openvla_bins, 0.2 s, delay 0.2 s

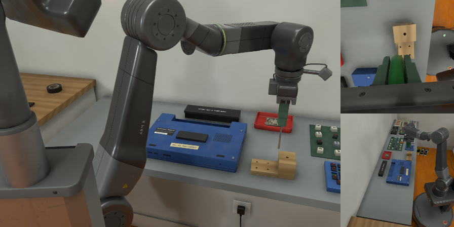R 311 16 895, 5 88 47, -29 47 -84, 24. Base. Camera 1438, -5 -88 -47

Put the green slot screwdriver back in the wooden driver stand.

130 130 125 128 128 128 0 128 128 128
